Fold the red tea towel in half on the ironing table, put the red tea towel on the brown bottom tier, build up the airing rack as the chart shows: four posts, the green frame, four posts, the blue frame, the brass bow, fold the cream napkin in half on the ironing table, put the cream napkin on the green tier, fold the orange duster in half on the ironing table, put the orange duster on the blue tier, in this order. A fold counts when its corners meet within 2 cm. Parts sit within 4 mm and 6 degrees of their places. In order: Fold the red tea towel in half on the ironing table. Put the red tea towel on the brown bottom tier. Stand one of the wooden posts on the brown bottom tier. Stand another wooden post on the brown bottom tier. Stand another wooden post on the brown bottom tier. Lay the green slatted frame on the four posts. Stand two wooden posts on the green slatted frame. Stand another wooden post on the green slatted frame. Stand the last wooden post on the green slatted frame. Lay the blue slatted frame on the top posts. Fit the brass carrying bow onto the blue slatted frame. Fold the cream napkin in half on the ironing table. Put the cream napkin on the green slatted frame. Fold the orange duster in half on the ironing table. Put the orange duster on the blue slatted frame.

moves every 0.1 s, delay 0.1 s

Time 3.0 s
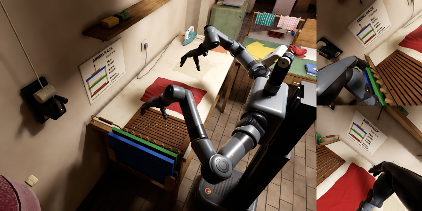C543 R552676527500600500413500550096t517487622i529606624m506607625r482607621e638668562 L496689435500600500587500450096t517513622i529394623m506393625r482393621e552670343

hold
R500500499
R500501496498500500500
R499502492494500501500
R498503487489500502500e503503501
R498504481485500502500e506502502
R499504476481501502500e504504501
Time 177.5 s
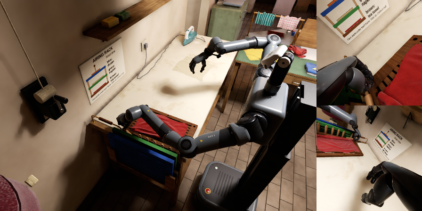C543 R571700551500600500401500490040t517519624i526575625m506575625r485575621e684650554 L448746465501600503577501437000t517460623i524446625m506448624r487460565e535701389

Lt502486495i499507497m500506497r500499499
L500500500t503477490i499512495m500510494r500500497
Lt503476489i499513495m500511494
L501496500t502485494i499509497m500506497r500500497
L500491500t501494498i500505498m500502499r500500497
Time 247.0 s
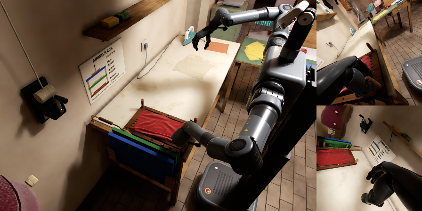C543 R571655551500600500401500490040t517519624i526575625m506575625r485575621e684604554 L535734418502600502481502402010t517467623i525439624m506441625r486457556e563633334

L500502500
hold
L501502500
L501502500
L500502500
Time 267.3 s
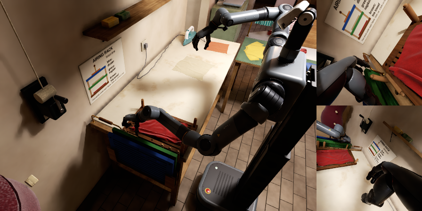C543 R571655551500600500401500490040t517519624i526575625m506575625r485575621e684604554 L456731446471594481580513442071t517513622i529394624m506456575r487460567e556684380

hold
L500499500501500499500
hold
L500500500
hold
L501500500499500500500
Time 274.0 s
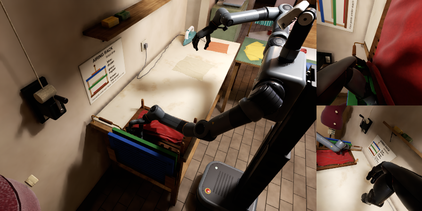C543 R571655551500600500401500490040t517519624i526575625m506575625r485575621e684604554 L460750448470579446591508460071t517513622i529394624m506456575r487460567e556686401

L505500497
L505500498
L505500498
L506500497t500501500i500502501
L506500497
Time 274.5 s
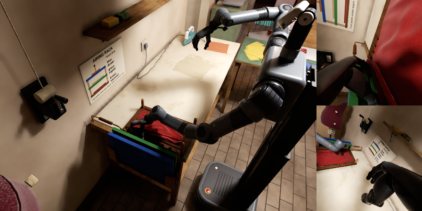C543 R571655551500600500401500490040t517519624i526575625m506575625r485575621e684604554 L463750447469579447591508460071t518512622i529393623m506456575r487460567e558688399

L505500497
L505500497t500501499
L505500497t499502498
L505501497t499501500
L505501497t499499501
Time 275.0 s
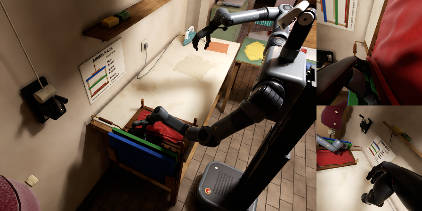C543 R571655551500600500401500490040t517519624i526575625m506575625r485575621e684604554 L466750445469579447591508460072t517514620i529395624m506456575r487460567e560689395

L505500497t500499501e500500493
L505500497
L505500497
L505500498
L505501497
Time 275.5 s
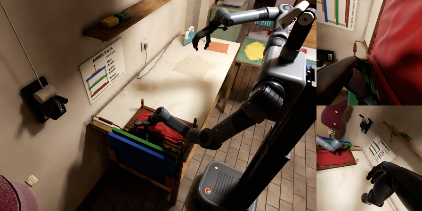C543 R571655551500600500401500490040t517519624i526575625m506575625r485575621e684604554 L468750443469579447591508460071t517513622i529395624m506456575r487460567e560690392

L505500497i500499500
L505500497
L505500498
L505500498
L505500497
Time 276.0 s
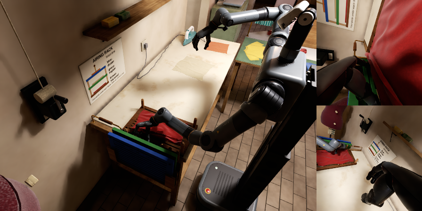C543 R571655551500600500401500490040t517519624i526575625m506575625r485575621e684604554 L471750442469579446591508460072t517513622i529394624m506456575r487460567e562691389

L505500497
L505500497
L505500497
L505500497i500501500
L505501497
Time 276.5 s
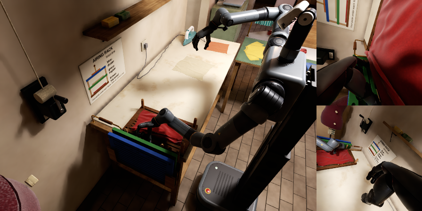C543 R571655551500600500401500490040t517519624i526575625m506575625r485575621e684604554 L474750440470579446591508460072t517513622i529394623m506456575r487460567e564692386

L505500498
L504500499
Li500501500
hold
hold
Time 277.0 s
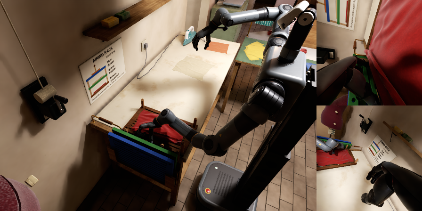C543 R571655551500600500401500490040t517519624i526575625m506575625r485575621e684604554 L476750440469579446591508460071t517513622i529394623m506456575r487460567e565692385

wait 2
Li500502501
Li500504501
Li499506502
Li499507502
Li499506502
Li499506501
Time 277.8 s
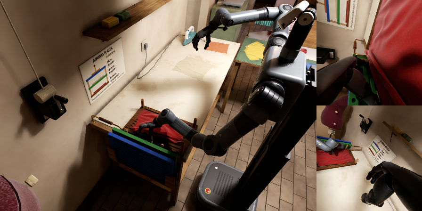C543 R571655551500600500401500490040t517519624i526575625m506575625r485575621e684604554 L476750440469579446591508460069t517513622i529399624m506456575r487460567e565692385

Li499505501
Li499505501
hold
hold
Li500504501
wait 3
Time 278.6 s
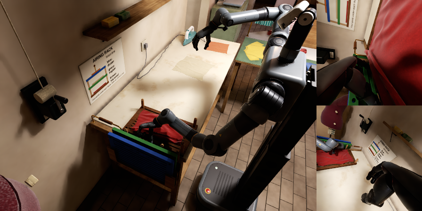C543 R571655551500600500401500490040t517519624i526575625m506575625r485575621e684604554 L476750440469579447591508460067t517513622i528404626m506456575r487460567e564692385

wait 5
Li500502500
hold
hold
hold
Li500503501
hold
hold
L500501499
hold
Li500502500
hold
hold
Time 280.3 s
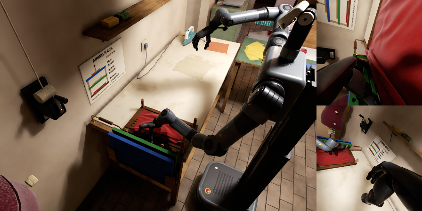C543 R571655551500600500401500490040t517519624i526575625m506575625r485575621e684604554 L476750440469579447591508460067t517513622i528404626m506456575r487460567e565692385

hold
hold
L500498500i500503501
L500496500
L500494499
L502492499i500496499
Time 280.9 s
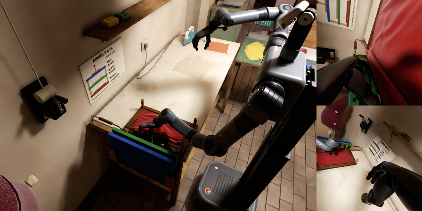C543 R571655551500600500401500490040t517519624i526575625m506575625r485575621e684604554 L476749440470579446591508460066t517513622i528406626m506456575r487460567e565692384

L505493498i501490498
L508496498i501489497
L509498497
L509499496
L508500496
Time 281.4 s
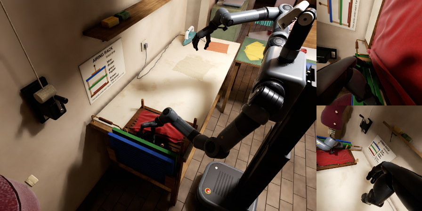C543 R571655551500600500401500490040t517519624i526575625m506575625r485575621e684604554 L479746438470579446591508460069t517513622i529398625m506456575r487460567e566693381

L509501496
L509501496
L508500496
L508501496
L506502496
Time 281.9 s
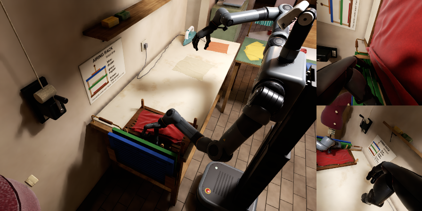C543 R571655551500600500401500490040t517519624i526575625m506575625r485575621e684604554 L484747436470579446591508460069t517513622i529399625m506456575r487460567e569694378

L504502498
L503502499
hold
hold
hold
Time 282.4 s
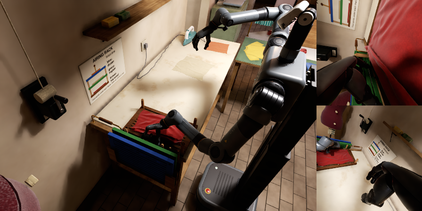C543 R571655551500600500401500490040t517519624i526575625m506575625r485575621e684604554 L486747435470579446591508460069t517513622i529399625m506456575r487460567e571694376

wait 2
L500501500
hold
L500501500
hold
L500501500
hold
L500501500
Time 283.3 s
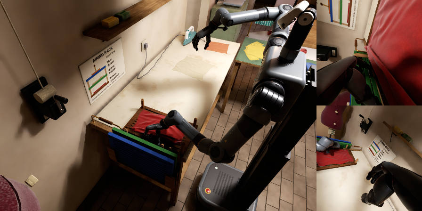C543 R571655551500600500401500490040t517519624i526575625m506575625r485575621e684604554 L486748435470579446591508460069t517513622i529399625m506456575r487460567e571694377

hold
L500501499
hold
L500501499
L500501500i501495498
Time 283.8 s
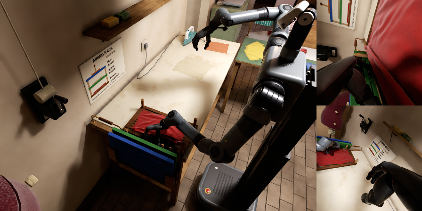C543 R571655551500600500401500490040t517519624i526575625m506575625r485575621e684604554 L486749435470579446591508460069t517513622i529399625m506456575r487460567e571694377

L500502500i501494498
hold
L500500500i501494498
hold
hold
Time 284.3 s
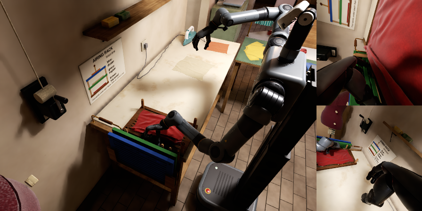C543 R571655551500600500401500490040t517519624i526575625m506575625r485575621e684604554 L486749435470579446591508460072t517513622i529392623m506456575r487460567e571694377

Li500502501
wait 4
Li500501500
hold
Li500501500
hold
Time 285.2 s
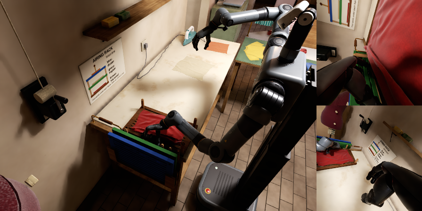C543 R571655551500600500401500490040t517519624i526575625m506575625r485575621e684604554 L486749435470579446591508460071t517513622i529395623m506456575r487460567e571694377

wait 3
Li500501500
hold
hold
Li500501500
Li500503501
Li500505501
Li499506502
Li499507502
Li499508502
Li499507502
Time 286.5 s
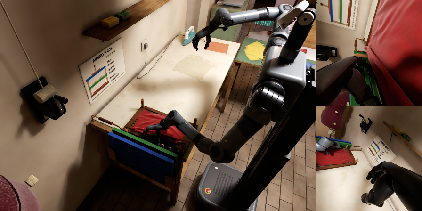C543 R571655551500600500401500490040t517519624i526575625m506575625r485575621e684604554 L486748435469579447591509460068t517513622i528400625m506456575r487460567e571694377

Li499507502
hold
Li499506501
Li500504500
hold
hold
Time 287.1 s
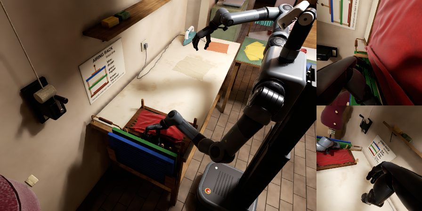C543 R571655551500600500401500490040t517519624i526575625m506575625r485575621e684604554 L486748435469579447591509460066t517513622i528405626m506456575r487460567e571694377

Li500503501
Li500502501
Li500503501
hold
Li500502500
hold
Li500501500
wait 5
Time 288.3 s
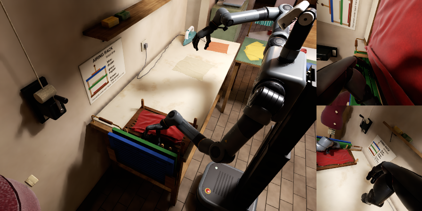C543 R571655551500600500401500490040t517519624i526575625m506575625r485575621e684604554 L486748435469579447591509460066t517513622i528405626m506456575r487460567e571694377

L500503498
L499503498
L499503497
L499503497
L499503498
L499503498
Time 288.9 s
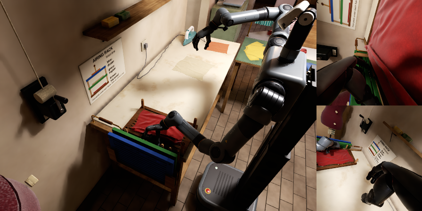C543 R571655551500600500401500490040t517519624i526575625m506575625r485575621e684604554 L485748434469579447591509460067t517513622i528404626m506456575r487460567e571694376

L499503498
L499502499
L499502499
L499502499
L499502499
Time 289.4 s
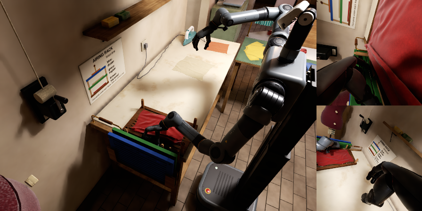C543 R571655551500600500401500490040t517519624i526575625m506575625r485575621e684604554 L485749433469579446591509460066t517513622i528405626m506456575r487460567e571694376

L499501498
L499501498
L499501498
hold
L499501498
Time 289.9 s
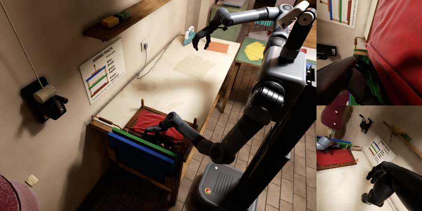C543 R571655551500600500401500490040t517519624i526575625m506575625r485575621e684604554 L484749432469579446591508460066t517513622i528405626m506456575r487460567e571694375

Li500499500
L499500498
L499500498
L499500498
L499500498i501493498
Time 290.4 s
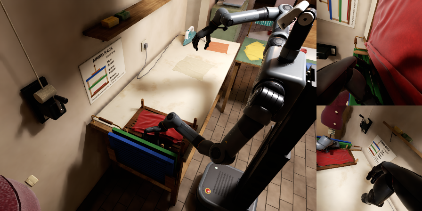C543 R571655551500600500401500490040t517519624i526575625m506575625r485575621e684604554 L484749431470579446591508460067t517513622i528404626m506456575r487460567e571693375

Li501491498
Li501492498
hold
Li500499500
hold
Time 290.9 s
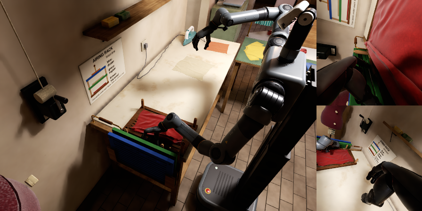C543 R571655551500600500401500490040t517519624i526575625m506575625r485575621e684604554 L483749431470579446591508460070t517513622i529397625m506456575r487460567e571693374

hold
hold
L500497499
L500495500
L499492500501500500500
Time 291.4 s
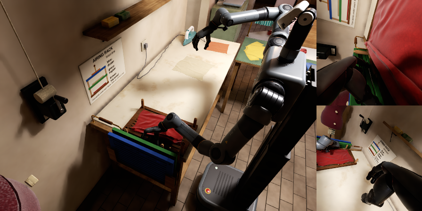C543 R571655551500600500401500490040t517519624i526575625m506575625r485575621e684604554 L483748431470579446591508460071t517513622i529395624m506456575r487460567e571693374

L499490501502500499500
L497491502503500498500
L495492504503500498500
L494492505503500499500
L494493505503500499500
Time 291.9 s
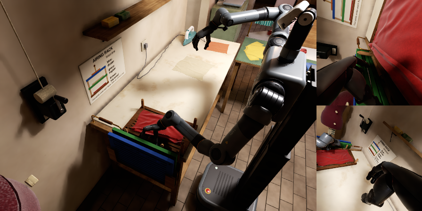C543 R571655551500600500401500490040t517519624i526575625m506575625r485575621e684604554 L482744432471581449591508460071t517513622i529395624m506456575r487460567e570693374

L494493506503500498500
L494494506503500498500
L493494506503500498500
L493494505504500498500
L493494506504500499500
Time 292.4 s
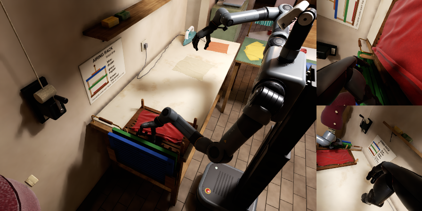C543 R571655551500600500401500490040t517519624i526575625m506575625r485575621e684604554 L478741435474585455592507461071t517513622i529395624m506456575r487460567e567692376

L493495506504500498500
L493495506504500498500
L493495506504500498500
L494496506504500498500
L495497505503500499500
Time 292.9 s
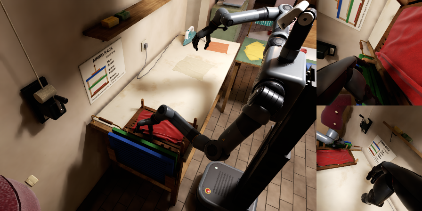C543 R571655551500600500401500490040t517519624i526575625m506575625r485575621e684604554 L475738439477589461592506461071t517513622i529395624m506456575r487460567e565691378

L496499504503500499500
L497499503
hold
hold
hold
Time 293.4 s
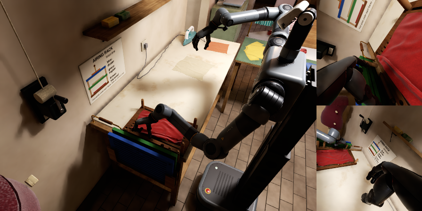C543 R571655551500600500401500490040t517519624i526575625m506575625r485575621e684604554 L473738441479591464592506461071t517513622i529395624m506456575r487460567e564691380

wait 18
L501502501
L503504501
L504506502
L505508502499499500500
L504509501
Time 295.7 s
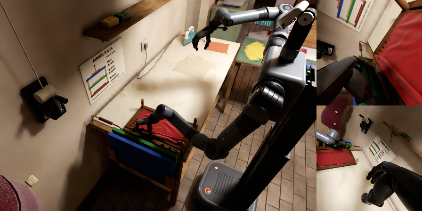C543 R571655551500600500401500490040t517519624i526575625m506575625r485575621e684604554 L475740441479591464592506462071t517513622i529395624m506456575r487460567e565692380

L503509501
L502510501
L500511499
L499510498
L499509498
